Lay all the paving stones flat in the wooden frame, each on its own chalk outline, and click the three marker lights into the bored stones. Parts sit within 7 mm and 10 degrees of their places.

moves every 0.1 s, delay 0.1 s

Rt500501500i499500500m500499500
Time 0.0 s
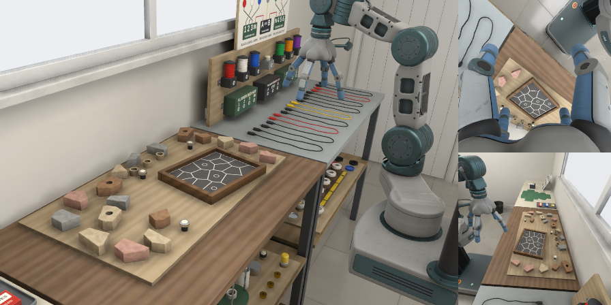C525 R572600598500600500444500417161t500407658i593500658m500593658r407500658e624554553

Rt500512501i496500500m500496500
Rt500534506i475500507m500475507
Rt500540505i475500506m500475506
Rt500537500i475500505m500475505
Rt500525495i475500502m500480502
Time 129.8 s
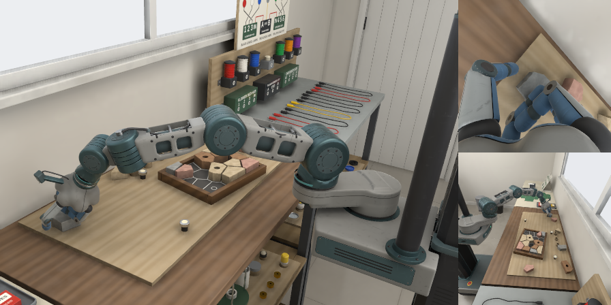C525 R402667505453584528551500586084t500449657i477500597m500551657r515500630e501597495

Rm500486501
Rm500486500
Rm500489499
Rt500504499m500492499
Rt500505499m500491498
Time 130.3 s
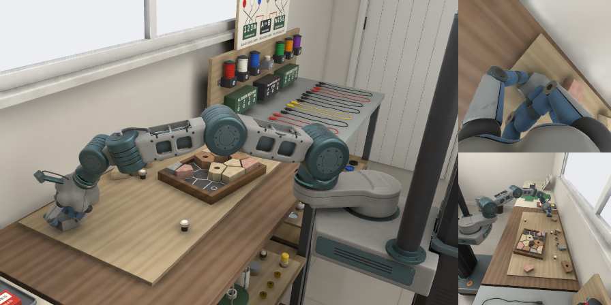C525 R402667505453584528551500586045t500470658i477500597m500534658r515500630e501597495

Rt500506499m500487497
Rt500507499m500483496
Rt500508498m500482494
Rt500509497m500480492
Rt500511495m500479491
R500499500
R500493500
R501485501
R505476505500498500500
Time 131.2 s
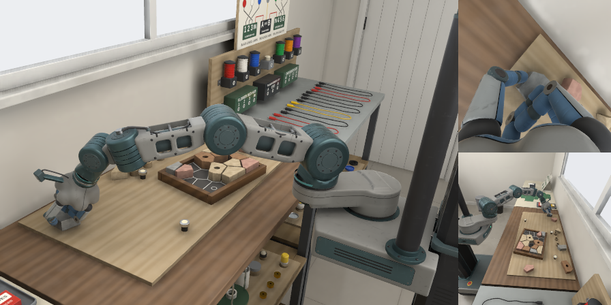C525 R402664506453584528551500586042t500470658i477500597m500530659r515500630e501596495

R511471512500495500500
R521472525500489500500e522446536
R530477535500485500500
R537484543499482500500
R540490543499480499500
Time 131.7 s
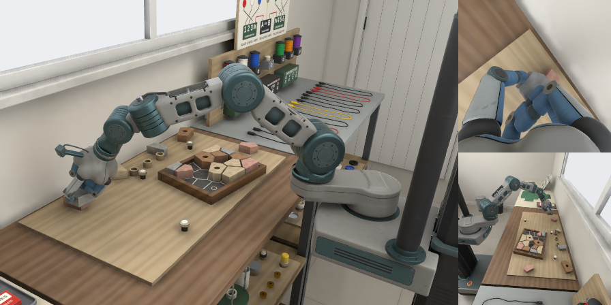C525 R412653517448583520535499594042t500470658i477500597m500530659r515500630e510575508

R541495544499479499500
R541498546499479499500
R541500546499478499500
R540500546500478499500
R539500546500479500500
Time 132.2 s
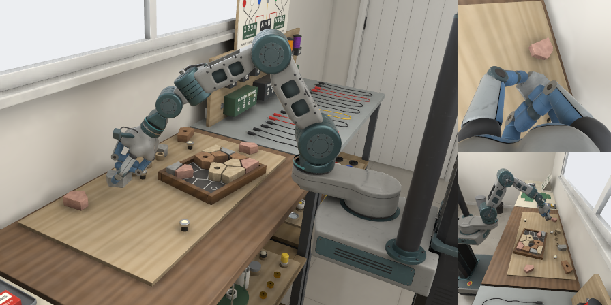C525 R436651542445584497494499600042t500470658i477500597m500530659r515500630e532558539

R539500546499479500500
R539499546499478499500
R539499547500478499500
R539500547500479500500
R539502547500479500500
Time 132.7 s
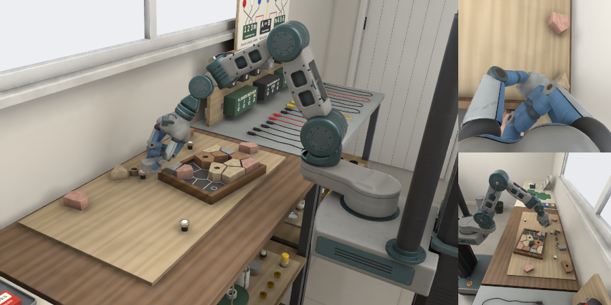C525 R456651565450584477457499590042t500470658i477500597m500530659r515500630e544557561

R539503547499478499500
R538504546499478499500
R534505541500481500500
R528506534500485500500
R520505523500489500500
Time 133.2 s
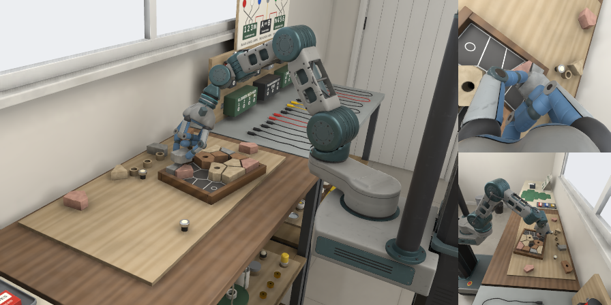C525 R475653586461584461429500570042t500470658i477500597m500530659r515500630e550563581

R512505514500493500500
R506502506
hold
R500500501
hold
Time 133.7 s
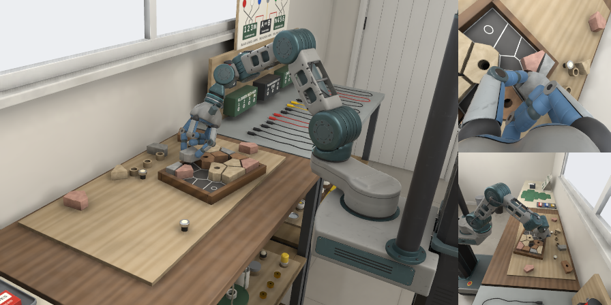C525 R479654590464584459424500565042t500470658i477500597m500530659r515500630e551566585

hold
R500500500500500499500
R500502500500501499500
R500504500
R500504500
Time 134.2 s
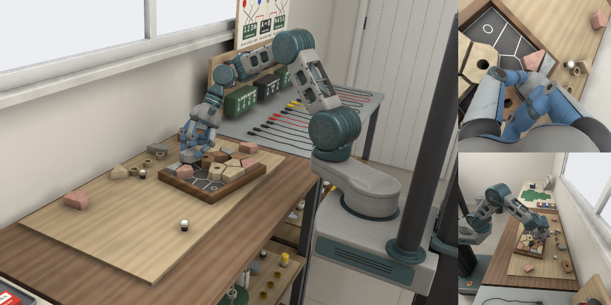C525 R479655590464584459425500566042t500470658i477500597m500530659r515500630e550566585

R500504500
R500505500
R501505500
R500505500
R500505500
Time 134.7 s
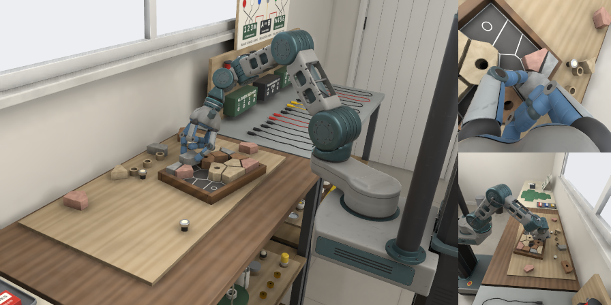C525 R479658590464584459425500566042t500470658i477500597m500530659r515500630e550567586

R500505500
R500505500
R501505500
R500505500
R500505500
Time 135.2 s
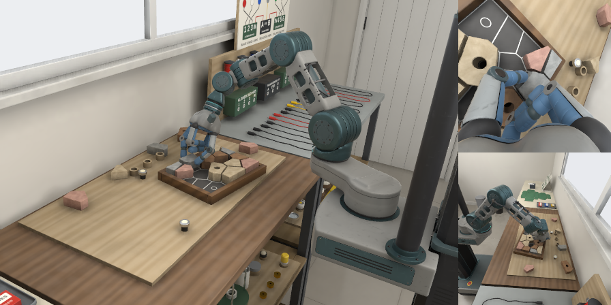C525 R479661590464584459425500566042t500470658i477500597m500530659r515500630e549568586

R500503500
hold
hold
Rt500491500m500505500
Rt500483499m500509500
Rt500479498m500513500
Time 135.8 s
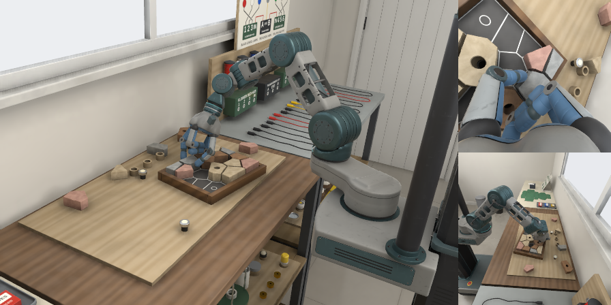C525 R479662590464584459425500566052t500462658i477500597m500533658r515500630e549568587

Rt500491499m500507500
R500501500t500505500m500500499
Rt500511501
Rt500509500m500497499
Rt500505500
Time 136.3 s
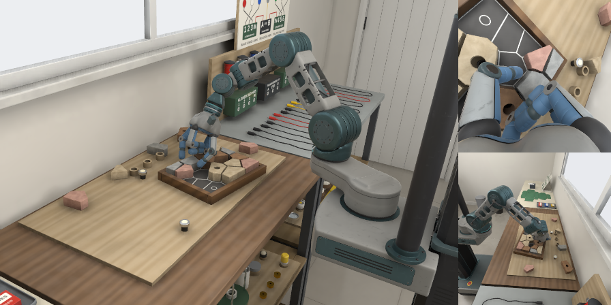C525 R479662590464584459425500566060t500460657i477500597m500538658r515500630e548568587

hold
hold
hold
R500493500
R499487501500501500500
R496482504501505499500
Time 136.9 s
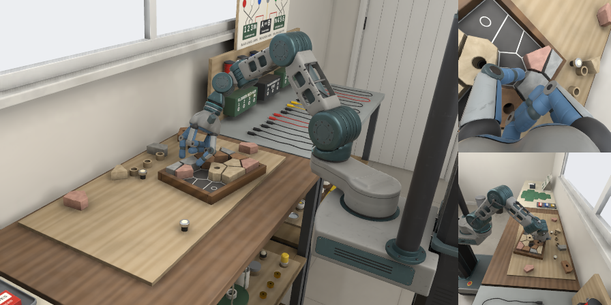C525 R478660590464584459425500567056t500463657i477500597m500537658r515500630e549567586

R491481509502511497500
R482485518504522495500
R473491527505533493500
R467496533505539491500
R464501535505542489500
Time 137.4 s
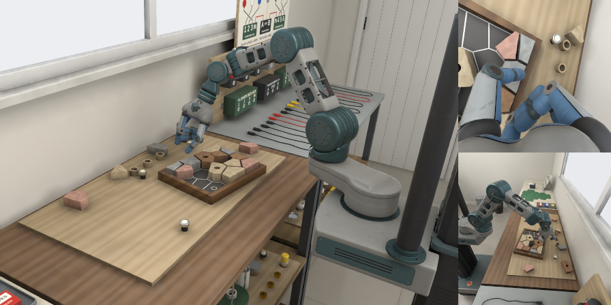C525 R470654600460589478455502589056t500463657i477500597m500537658r515500630e548564580

R463506536504543488500
R463509536502542489500
R467511533501538490500
R473512527500531492500
R481511518500522495500
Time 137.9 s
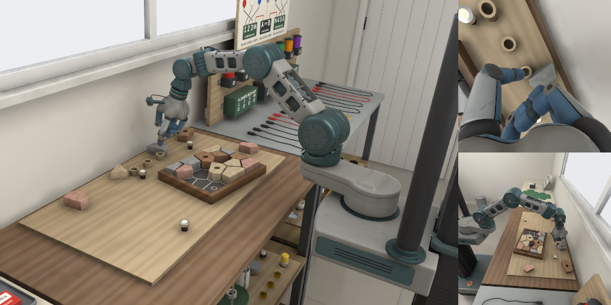C525 R452657619474596506526501597055t500463657i477500597m500537658r515500630e529575576

R488509512500513497500
R494505505500506499500
hold
R500500500501500500500
hold
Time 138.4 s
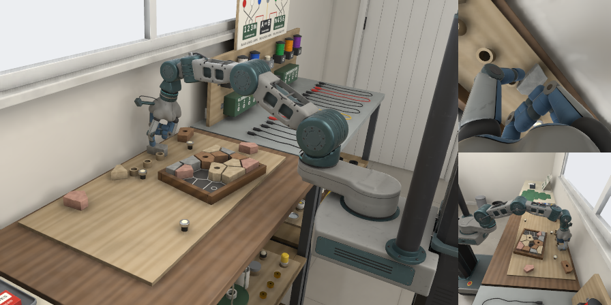C525 R448660623479597509542501591055t500463657i477500597m500537658r515500630e521588577

hold
R500504500500502500500
R500508500500503500500
R500512500500503500500
R500512500
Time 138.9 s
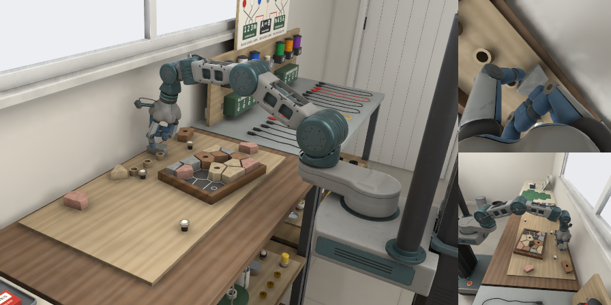C525 R448664623480597510545500590055t500463657i477500597m500537658r515500630e520589577

R501510500
R500507500
hold
hold
hold
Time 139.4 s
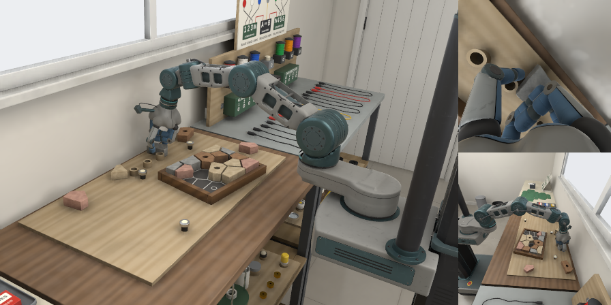C525 R448667623480597510545500589055t500463657i477500597m500537658r515500630e520589577

Rt500511500m500489500
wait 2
Rm500494499
Rt500504500m500491499
Rt500505499m500488497
Rt500507498m500486496
Rt500509497m500485494
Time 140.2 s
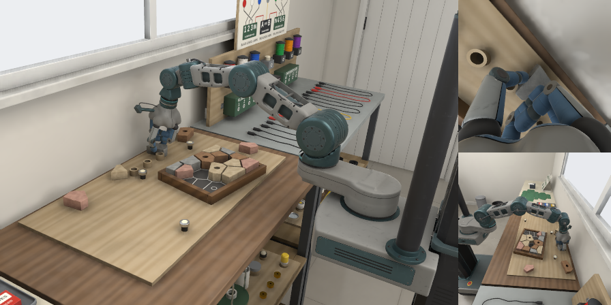C525 R448666623480597510545500589037t500472658i477500597m500528659r515500630e520589577

Rt500511496m500484492
Rt500512495
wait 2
R500493500
R500485500
R500476500
R501472499
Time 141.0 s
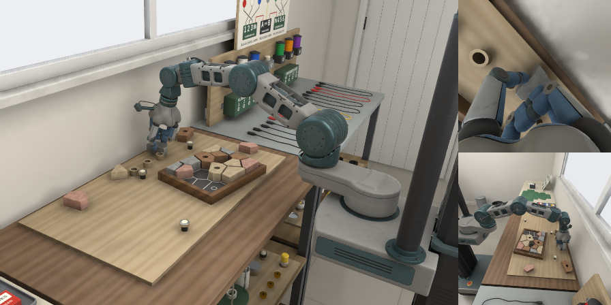C525 R448664623480597510545500589037t500473658i477500597m500529658r515500630e520589577

R504472495500496500500
R509477488500491500500
R517484476500482500500
R524490465500474500500
R529494458500468500500e531462489
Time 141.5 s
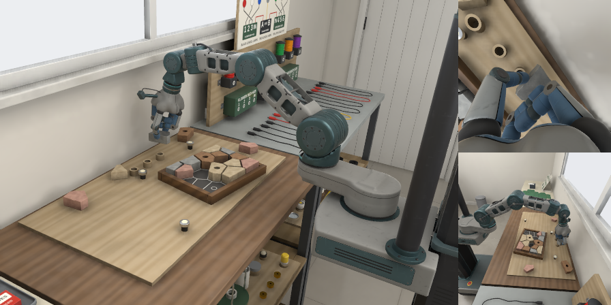C525 R452652618478597507532500595037t500473658i477500597m500529658r515500630e525578574

R532497456499466499500e531468491
R533500456499466499500e528474490
R531500455499466499500
R531500454499465499500
R531501455499465500500
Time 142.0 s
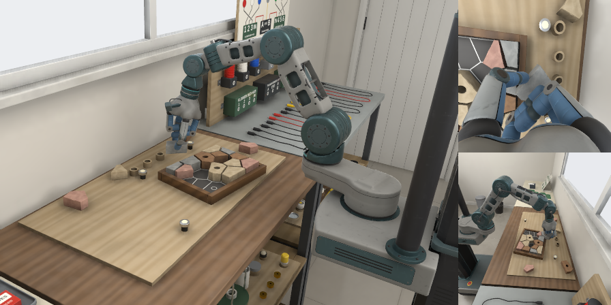C525 R468651594478597494472499596037t500473658i477500597m500529658r515500630e541561567

R531503455499465499500
R530504456499466499500
R526504461500470499500
R521505468500476499500
R514504478499484499500
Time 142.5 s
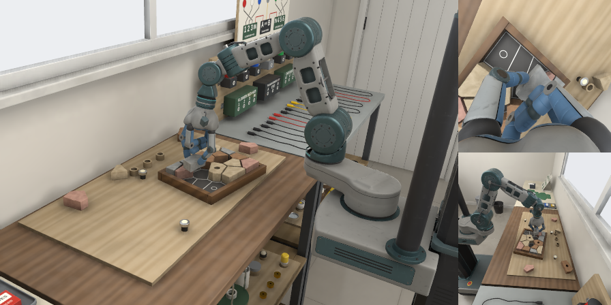C525 R483652571485597483422499563037t500473658i477500597m500529658r515500630e551554560

R509503487499490499500
R505502495
hold
hold
R499499500500499500500
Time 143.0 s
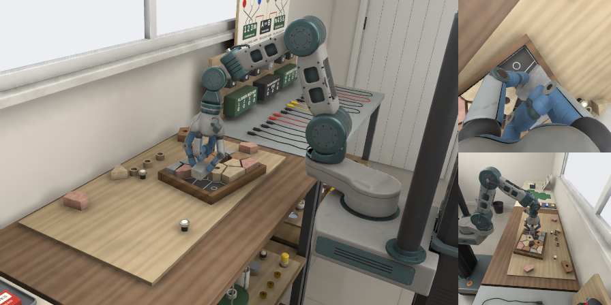C525 R488654564489597480413500549037t500473658i477500597m500529658r515500630e553553558

hold
hold
hold
R501501500499501500500
R501502500499502500500
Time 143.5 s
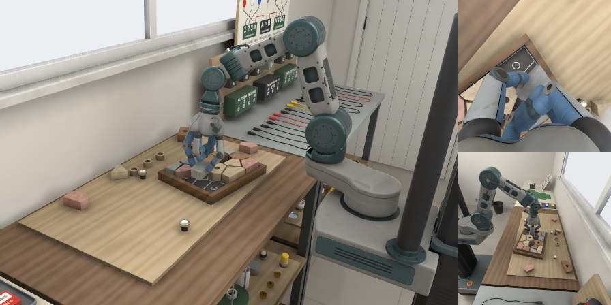C525 R488654564489597480412500548037t500473658i477500597m500529658r515500630e553553558

R501503500
R500504500
R500505500
R500505500
R500505500
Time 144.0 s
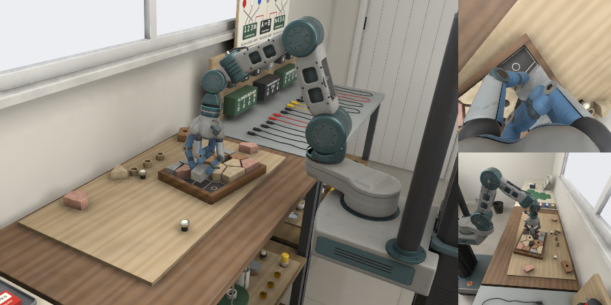C525 R488656564489597480413501549037t500473658i477500597m500529658r515500630e552553559

R500505500
R500505500
R501504500
R501504500
R500505500
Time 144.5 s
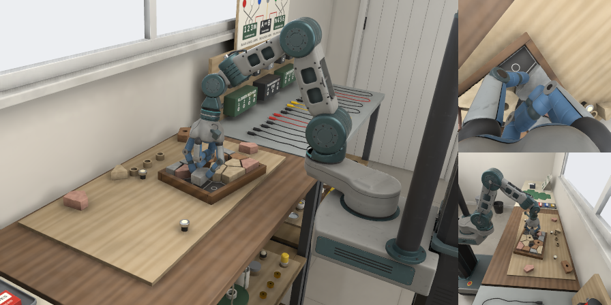C525 R488660564489597480413501549037t500473658i477500597m500529658r515500630e550554560

R500505500
R500505500
R500505500
R500504500
R500502500
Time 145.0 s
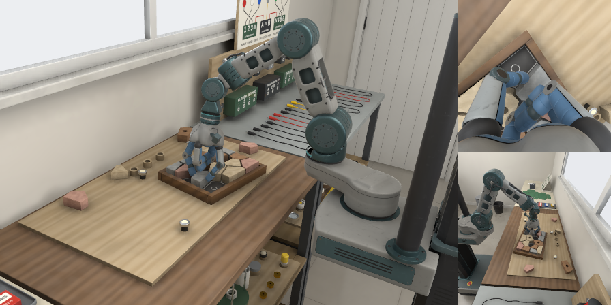C525 R488663564489597480413501549037t500473658i477500597m500529658r515500630e549555560

hold
hold
Rt500486499m500507500
Rt500479498m500511500
Rt500480498m500514500
R500500500t500495500m500506500
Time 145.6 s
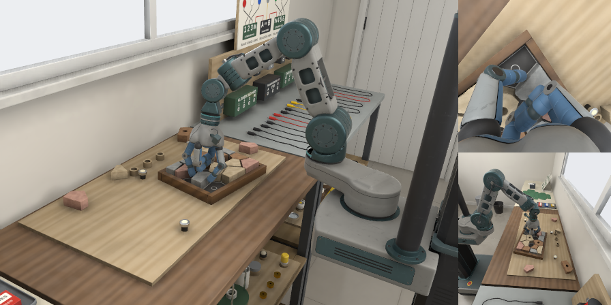C525 R488663564489597480413501549058t500458656i477500597m500535658r515500630e549555560

Rt500507501m500498499
Rt500511502m500495500
Rt500508501m500496500
hold
Rt500502500
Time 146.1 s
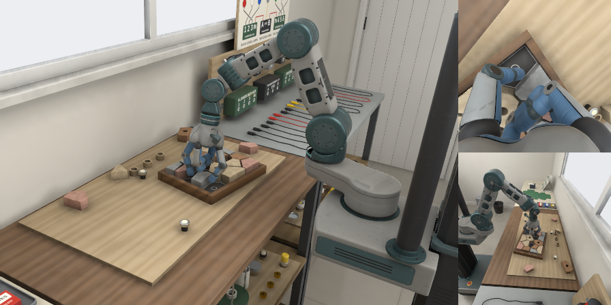C525 R488663564489597480413501549052t500464658i477500597m500535658r515500630e549555560

hold
hold
R500494500
R501487501
R504482506501500500500
R507481513501499500500
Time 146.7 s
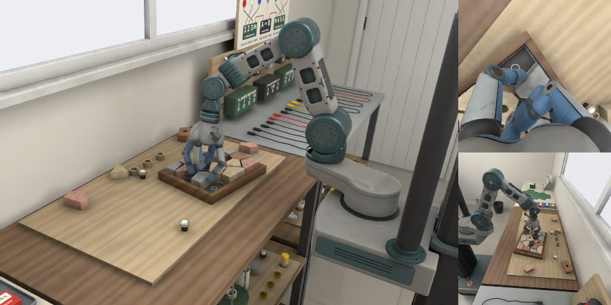C525 R488659564489597480413500549051t500465658i477500597m500535658r515500630e552554559

R514484526502497499500
R521489538503496498500
R525494545503495498500
R526498548504495498500
R527500549504495497500
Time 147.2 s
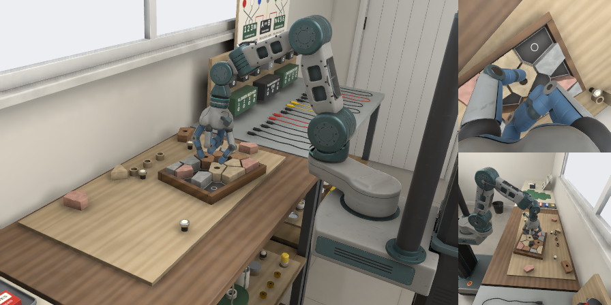C525 R497653579491598483410500544051t500465658i477500597m500535658r515500630e558553564

R527500549504495498500
R527501548504495498500
R527500548505496498500
R527501548505495498500
R527502548505495498500
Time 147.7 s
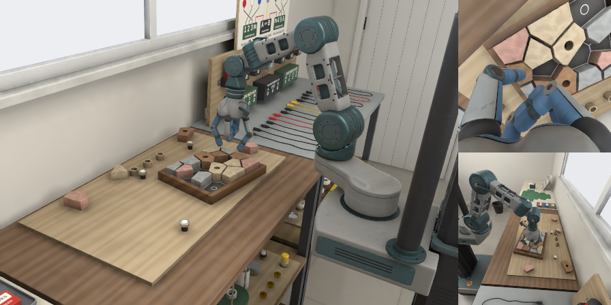C525 R513653608497600491406500535051t500465658i477500597m500535658r515500630e564555575

R527504549505495498500
R526506547505495499500
R523507541504496499500
R518508534504497499500e507509517
R512507523503498499500e505507513
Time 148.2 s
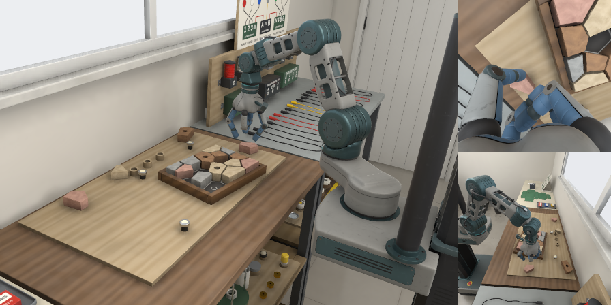C525 R526656632499600498404500527051t500465658i477500597m500535658r515500630e568559585

R508505514
R503502506
R500501502501500500500
hold
hold
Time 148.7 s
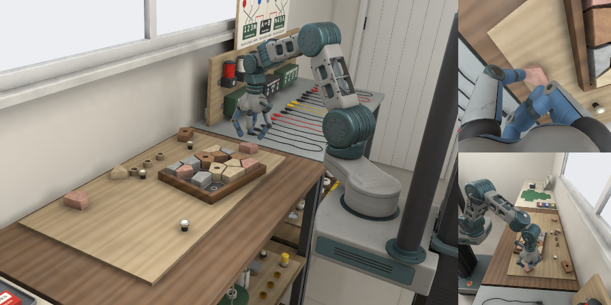C525 R529658638500600500403500526051t500465658i477500597m500535658r515500630e569560587

hold
hold
Rt500485500m500515500
hold
hold
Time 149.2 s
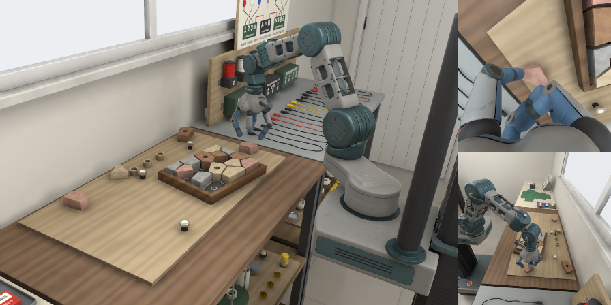C525 R529658637500600500403500526065t500458658i477500597m500541658r515500630e569560587

hold
hold
hold
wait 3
R500506499
R500513499
